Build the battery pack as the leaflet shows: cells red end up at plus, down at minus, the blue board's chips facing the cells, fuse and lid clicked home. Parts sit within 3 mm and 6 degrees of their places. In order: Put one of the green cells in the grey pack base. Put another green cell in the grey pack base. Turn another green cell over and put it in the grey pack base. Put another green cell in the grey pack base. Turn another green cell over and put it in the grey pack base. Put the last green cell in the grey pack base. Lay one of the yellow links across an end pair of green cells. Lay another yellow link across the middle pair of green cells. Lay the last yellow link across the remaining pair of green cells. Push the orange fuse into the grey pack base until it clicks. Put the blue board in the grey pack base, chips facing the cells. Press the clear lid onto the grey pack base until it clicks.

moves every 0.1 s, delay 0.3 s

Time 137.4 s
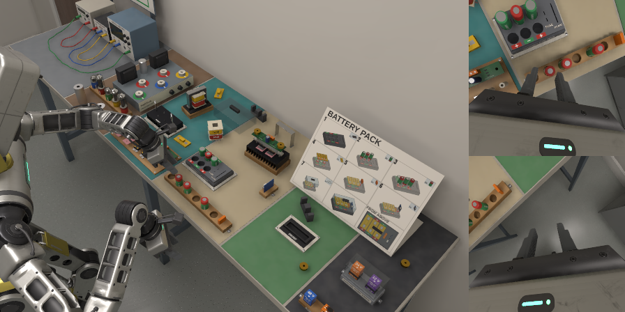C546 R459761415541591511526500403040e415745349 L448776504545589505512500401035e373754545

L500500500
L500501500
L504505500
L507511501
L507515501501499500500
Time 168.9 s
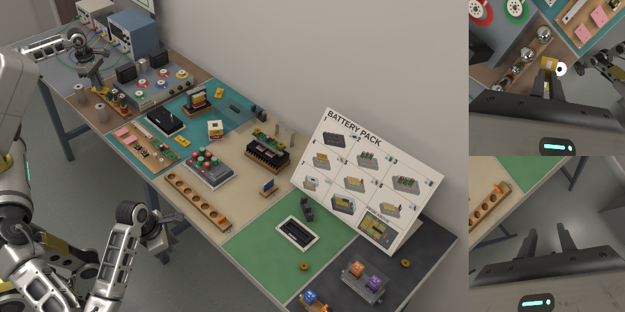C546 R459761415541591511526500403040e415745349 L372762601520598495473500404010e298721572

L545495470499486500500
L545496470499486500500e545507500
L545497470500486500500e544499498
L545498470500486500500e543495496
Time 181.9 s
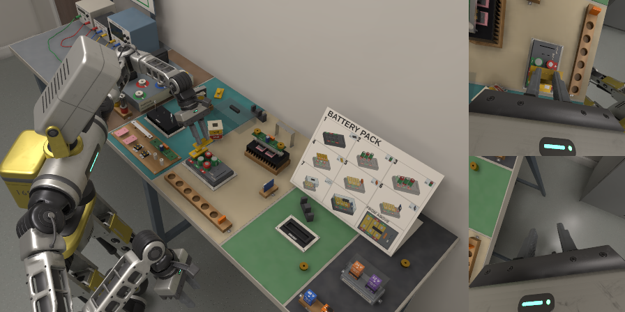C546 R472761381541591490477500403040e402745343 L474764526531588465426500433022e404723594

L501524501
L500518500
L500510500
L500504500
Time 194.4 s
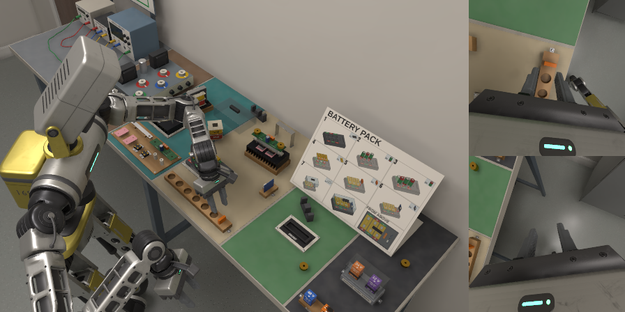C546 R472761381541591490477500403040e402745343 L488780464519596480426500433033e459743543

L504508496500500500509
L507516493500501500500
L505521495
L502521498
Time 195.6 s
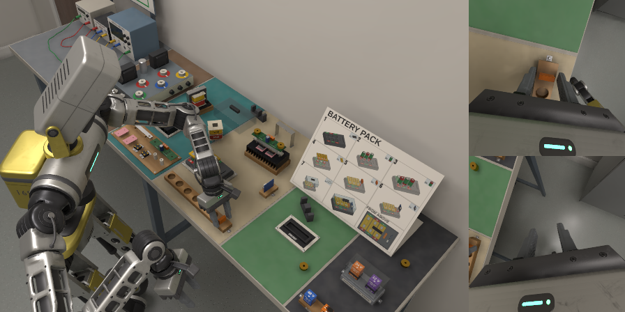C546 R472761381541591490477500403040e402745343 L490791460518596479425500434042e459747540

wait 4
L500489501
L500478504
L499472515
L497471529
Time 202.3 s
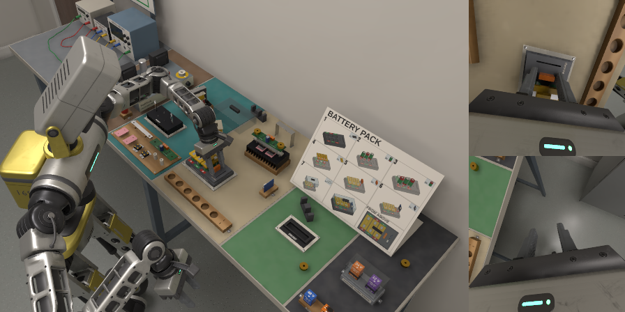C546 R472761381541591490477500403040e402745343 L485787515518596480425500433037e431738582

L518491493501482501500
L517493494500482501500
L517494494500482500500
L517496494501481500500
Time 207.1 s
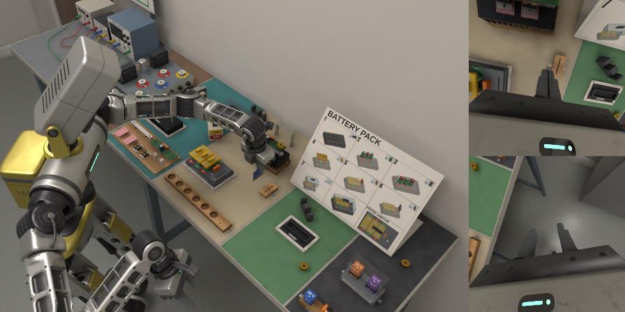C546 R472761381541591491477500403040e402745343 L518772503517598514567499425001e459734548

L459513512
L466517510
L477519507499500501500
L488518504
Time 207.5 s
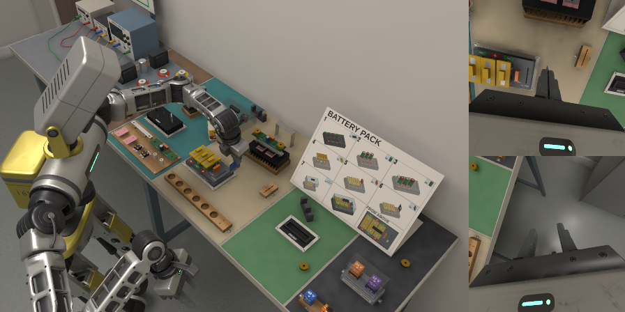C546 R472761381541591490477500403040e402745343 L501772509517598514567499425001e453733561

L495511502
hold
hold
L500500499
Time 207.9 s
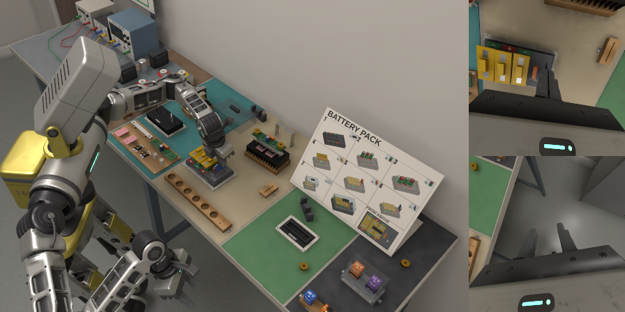C546 R472761381541591490477500403040e402745343 L490779513516598513567499426001e447736568

hold
hold
L501501500
L502502501
L502504501501500501500
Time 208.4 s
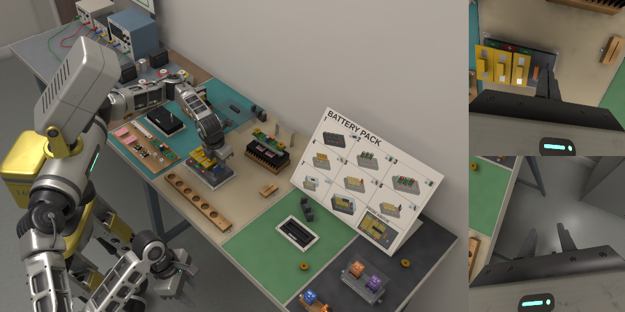C546 R472761381541591490477500403040e402745343 L490780513516598513567499425001e447737568

L502504501
L502504500
L501505500
L500505500
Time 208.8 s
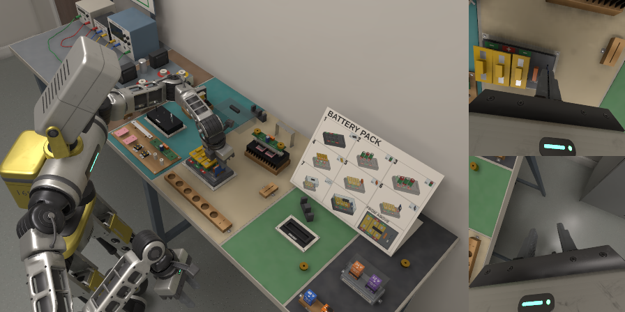C546 R472761381541591490477500403040e402745343 L491781513515598514567500425001e447737568

L500505500
L500505500
L500505501
L500504500
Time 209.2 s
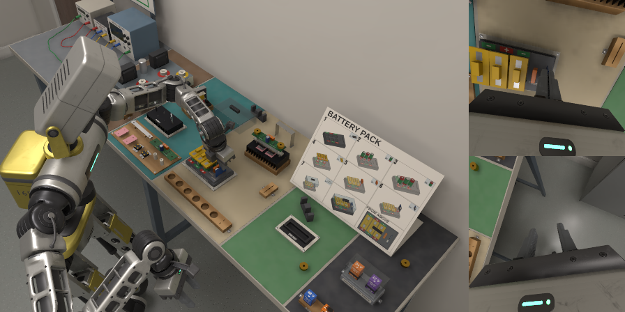C546 R472761381541591490477500403040e402745343 L491783513515598514567500425001e447738567

hold
hold
L500500500
hold
hold
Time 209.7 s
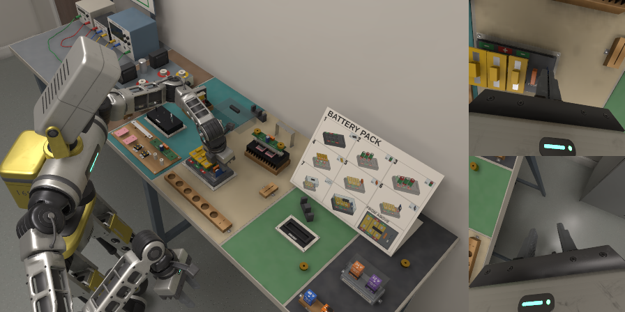C546 R472761381541591490477500403040e402745343 L491785513515598514567500426001e447738567

hold
L500500500500500500510
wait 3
L500496500
L500488501
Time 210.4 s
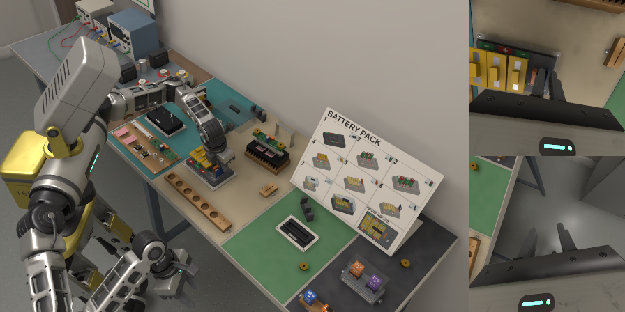C546 R472761381541591490477500403040e402745343 L491785513515598514567501426010e447738567

L501480506500502500500
L502476519500506499500
L504478530501511499500
L504484533501516499500
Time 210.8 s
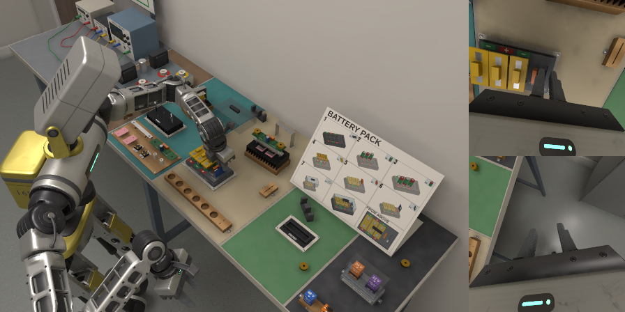C546 R472761381541591490477500403040e402745343 L491783513515598514567501425010e447737568

L504488531501519498500
L504490530501519498500
L504491531501519498500
L504493532501519497500
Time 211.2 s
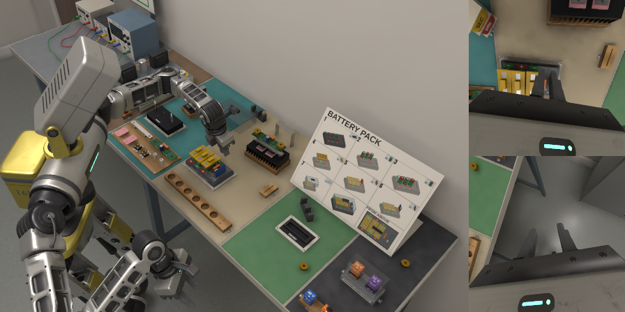C546 R472761381541591490477500403040e402745343 L493774524519597512554500416010e441733575

L504495532501519497500
L504495532501519498500
L504495532501520498500
L504496532500520498500
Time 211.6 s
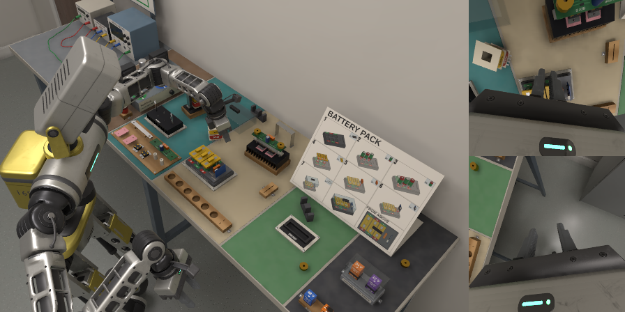C546 R472761381541591490477500403040e402745343 L494770537525597507528500404010e431730584

L504497532500519497500
L504498532500519497500
L503499532500519498500
L503499532500520498500
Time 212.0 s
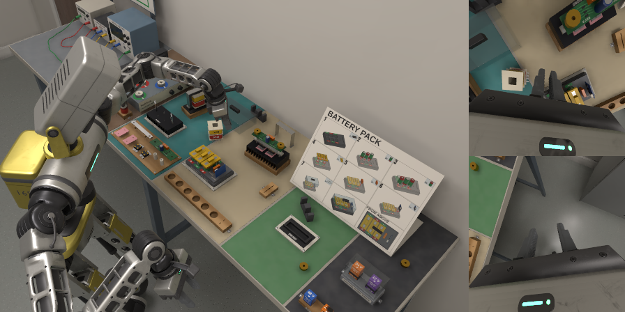C546 R472761381541591490477500403040e402745343 L496768551529596500500500400010e420727589

L503500532499520497500
L503501531499519497500
L503503531499519498500
L503504530499520498500
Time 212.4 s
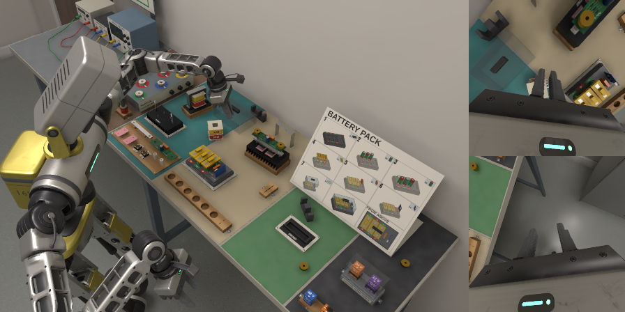C546 R472761381541591490477500403040e402745343 L498767565531595491471500404010e413726592

L503506530499520498500
L503508531499519498500
L502511530499517498500
L502514527500512498500
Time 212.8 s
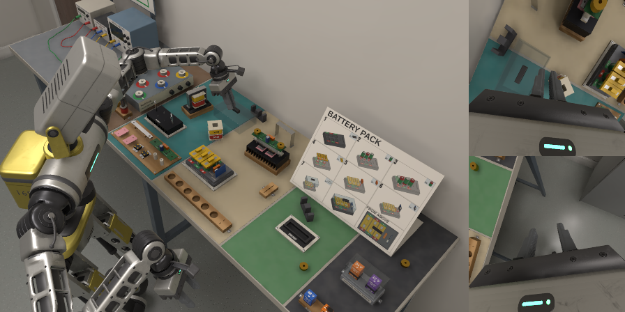C546 R472761381541591490477500403040e402745343 L499768579530593480445499416010e411726593

L502513520500506499500
L501507510
L500502503501501500500
hold
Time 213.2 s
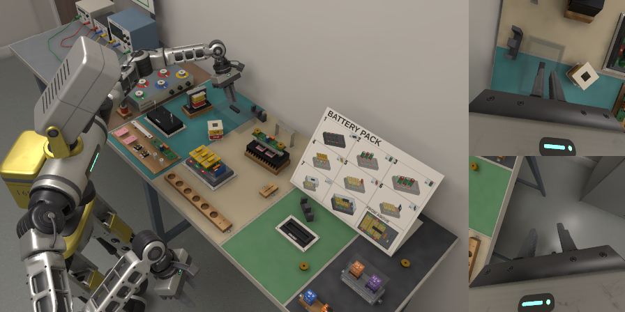C546 R472761381541591490477500403040e402745343 L501773591527592471427500432010e416728591

hold
L504507496500500500522
L507514492
L505519494
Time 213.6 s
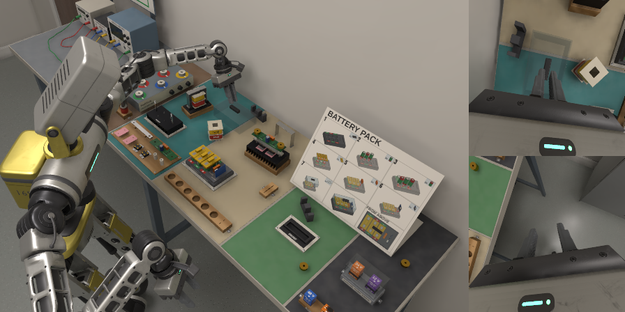C546 R472761381541591490477500403040e402745343 L501775594526592471425500434010e417728590

L501519498
L500512500
L500504500
hold
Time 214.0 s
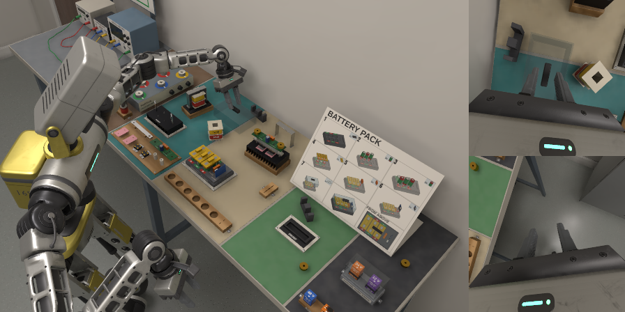C546 R472761381541591490477500403040e402745343 L503780592526592471425500434032e419730590

hold
L500500500499500500467
hold
hold
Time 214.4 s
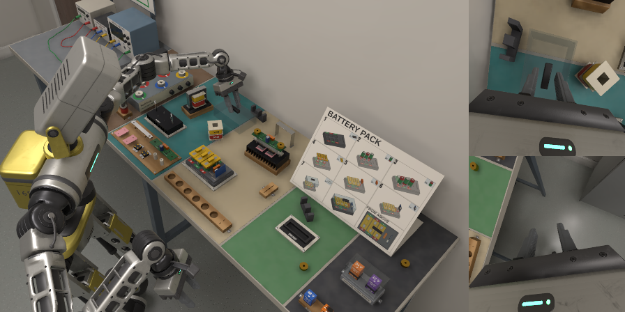C546 R472761381541591490477500403040e402745343 L503783592526592471425500434032e418730590

hold
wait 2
L500489499
L499476497
L497463491
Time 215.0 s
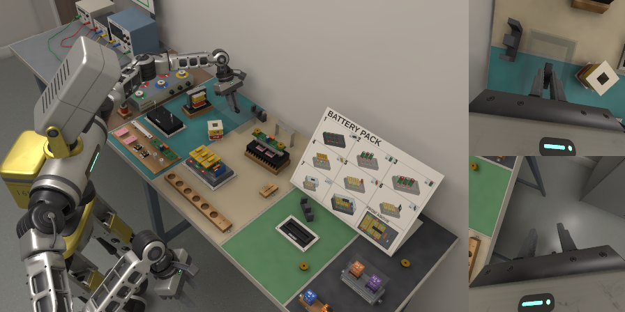C546 R472761381541591490477500403040e402745343 L503783592526592470425500434013e419731590

L495455485
L493453478
L491455473
L489460466
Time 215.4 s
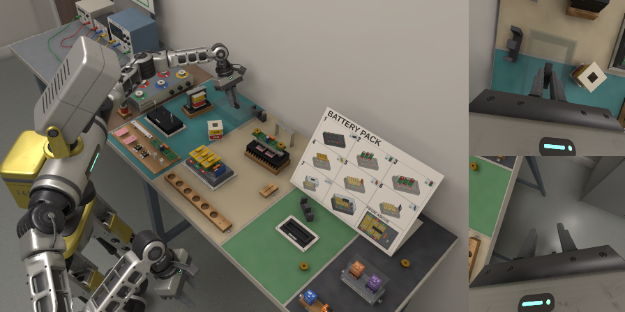C546 R472761381541591490477500403040e402745343 L502774590526592470425500434013e418728590

L488464462
L486471457e496493502
L485478454e497494501
L484485451e498497501
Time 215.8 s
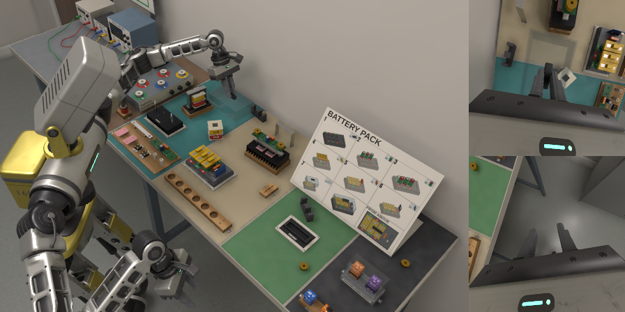C546 R472761381541591490477500403040e402745343 L498754579527592470425500433013e415725592

L484492449e501499500
L484499449500499500500e502500500
L484506450e504501499
L484515452e505502499
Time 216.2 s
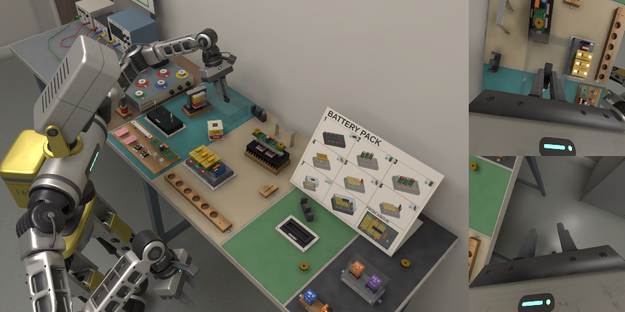C546 R472761381541591490477500403040e402744343 L491744559526592471425500433013e413723592

L485522454e505503499
L487529460e506504499
L490533468
L493531478499500500500
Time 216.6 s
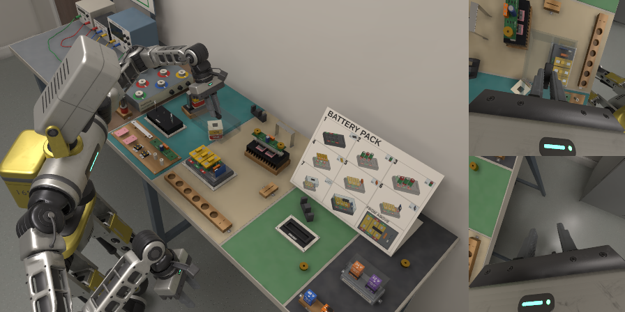C546 R472761381541591490477500403040e402744343 L484747538527592471426501433013e414723592

L495525486
L498514494
hold
L500500500
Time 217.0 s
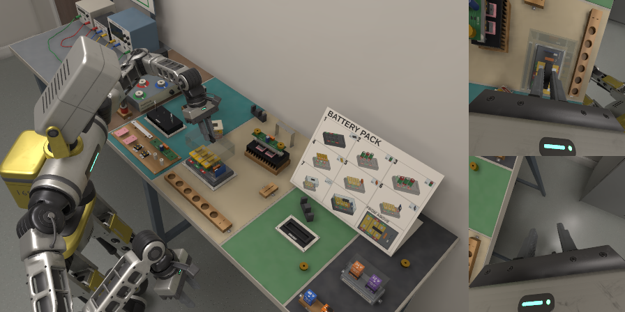C546 R472761381541591490477500403040e402745343 L479760523527592471426500433013e416725591

hold
L500501500
L499507501500501500500
L498513502
L499517502
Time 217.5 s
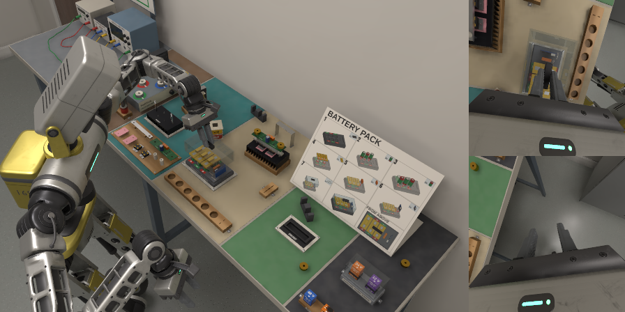C546 R472761381541591490477500403040e402745343 L479764522527592470426500433013e417726591

L500518501
L500517500
L499515500
L499509500
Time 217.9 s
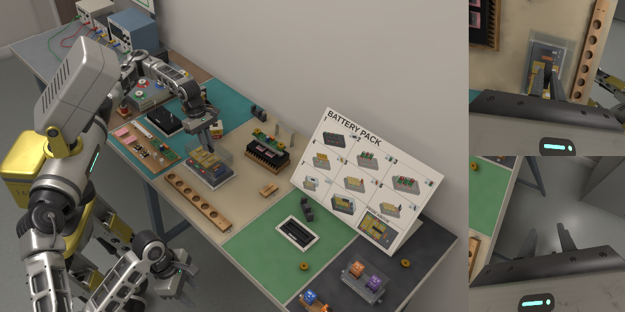C546 R472761381541591490477500403040e402745343 L478770522526592470425500433013e415727591

hold
hold
hold
L501500500
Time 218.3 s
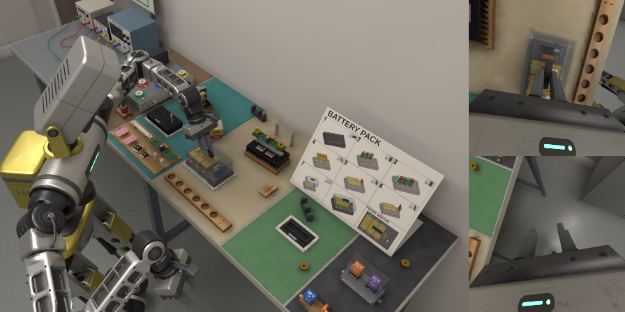C546 R472761381541591490477500403040e402745343 L478775522527592470425500433013e415728591

L501502499501500501500
L501503499
L500504500
hold
L500501500
hold
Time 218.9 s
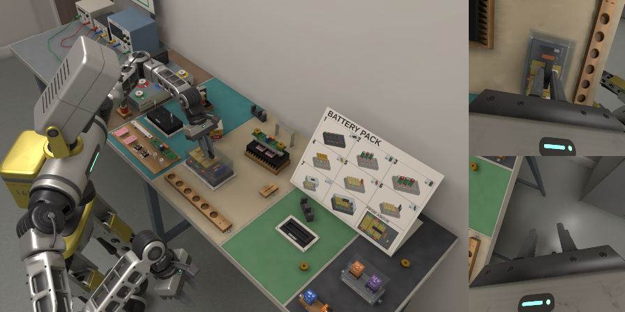C546 R472761381541591490477500403040e402745343 L479776522526592471425500433013e416728591

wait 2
L500503500
L500506500
L501507499
L501510499
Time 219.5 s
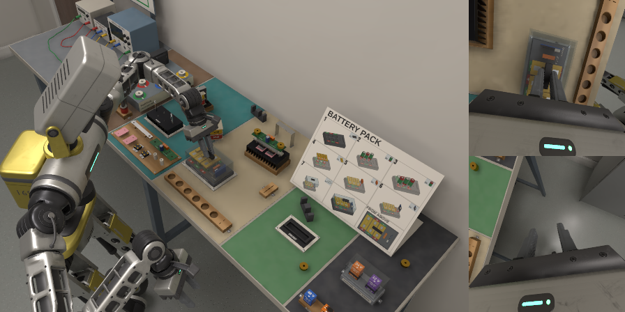C546 R472761381541591490477500403040e402745343 L479777522526592471425500433013e416728591

L501513499
L501515499
L501516499
hold
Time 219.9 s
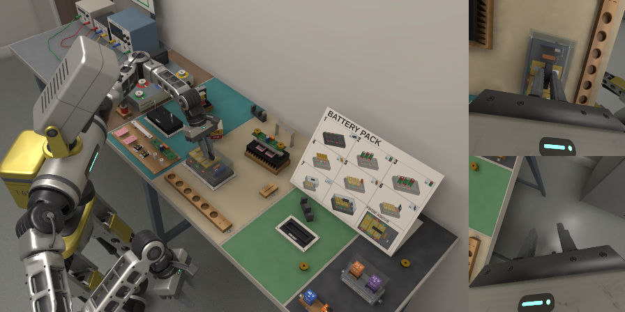C546 R472761381541591490477500403040e402745343 L479777522527592471425500433013e415728591

hold
L501508499
L500502500
L499500500
hold
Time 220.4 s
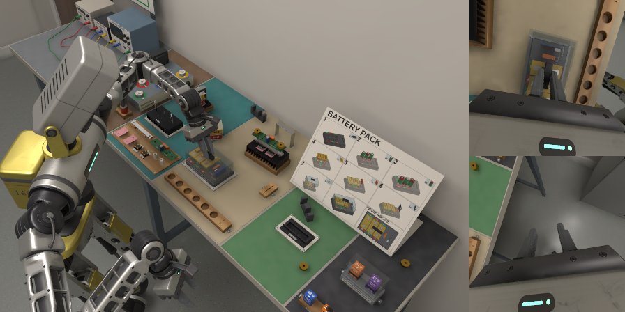C546 R472761381541590490477500403040e402745343 L478778522527592471425500433013e415728591

hold
hold
L500500500500501501540
L500500500500501501540
L500500500501500501540
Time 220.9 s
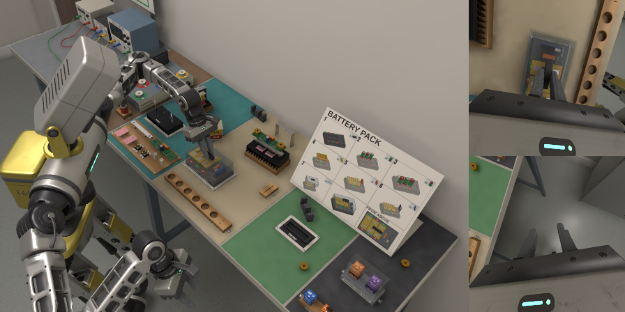C546 R472761381541591490477500403040e402745343 L478778522527592471425500433013e415728591

L500500500501500500517
L500501500500500500500
hold
hold
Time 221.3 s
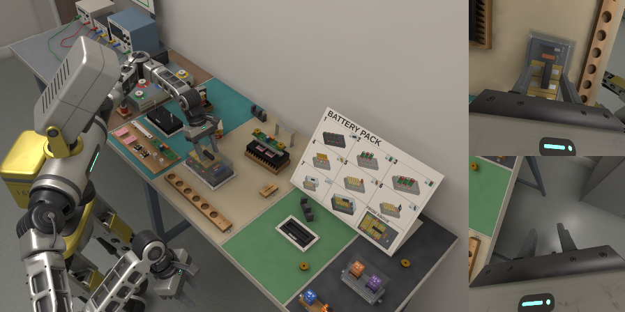C546 R472761381541591490477500403040e402745343 L478778522526592471425500434053e415728591

hold
L499498501
L499489501
L498479500
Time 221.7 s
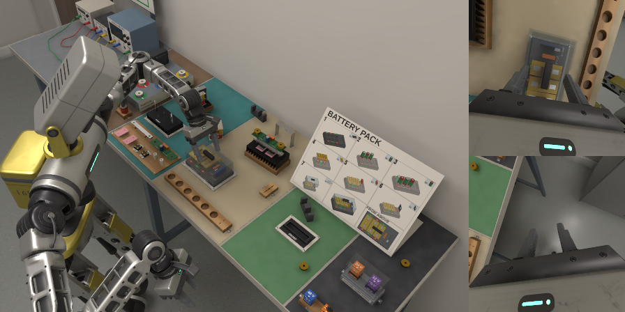C546 R472761381541591490477500403040e402745343 L478778522526592471425500434070e415728591

L492469499
L484463499
L477458499
L473455498
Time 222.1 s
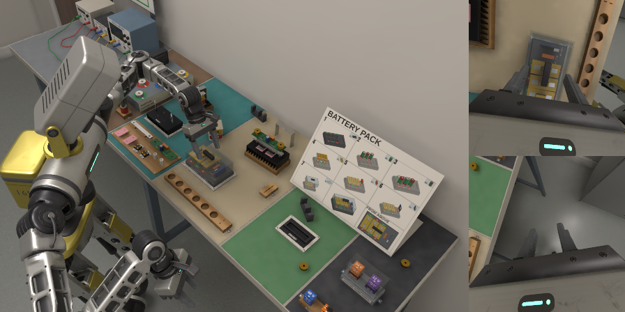C546 R472761381541591490477500403040e402745343 L478773522526592471425500434070e415728591

L472454498
L473455498
L477463499
L483472499
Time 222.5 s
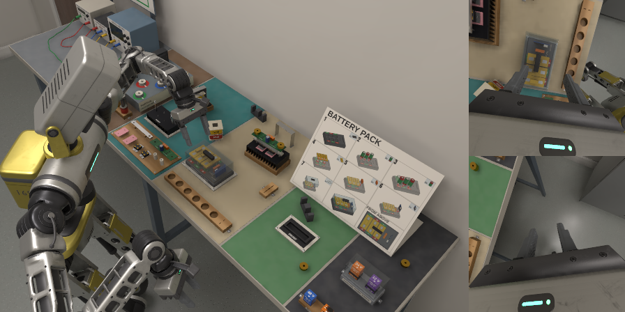C546 R472761381541591490477500403040e402745343 L469755522526592471425500434070e411724593

L491485499
L497495500
L500500500
hold
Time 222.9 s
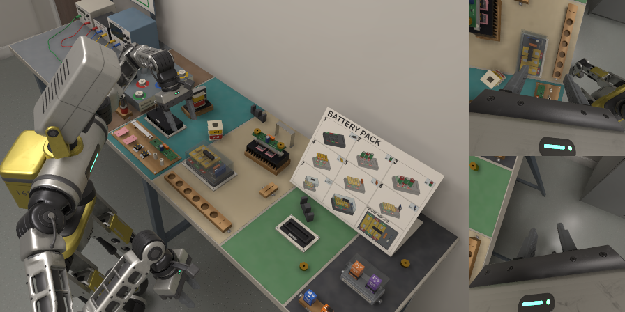C546 R472761381541591490477500403040e402745343 L459739522526592471425500434070e411721593

hold
hold
hold
hold
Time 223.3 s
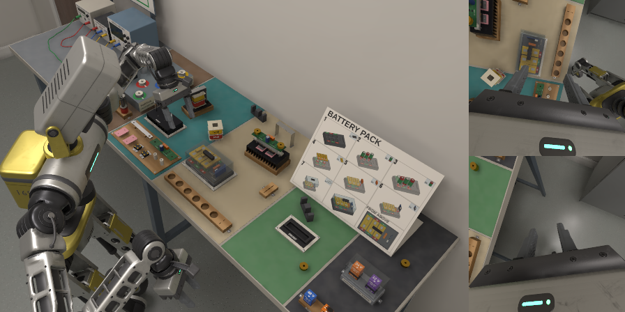C546 R472761381541591490477500403040e402745343 L458738522526592471425500434070e411721593

hold
hold
hold
hold
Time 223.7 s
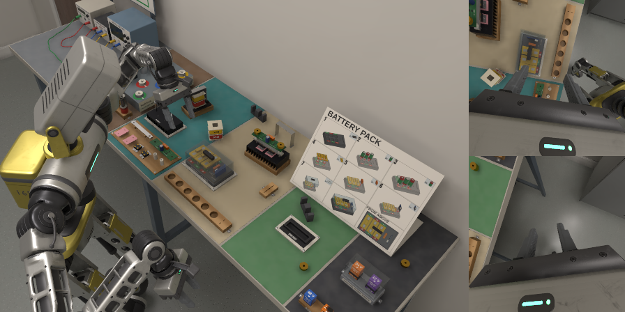C546 R472761381541591490477500403040e402745343 L458738522526592471425500434070e411721593

done
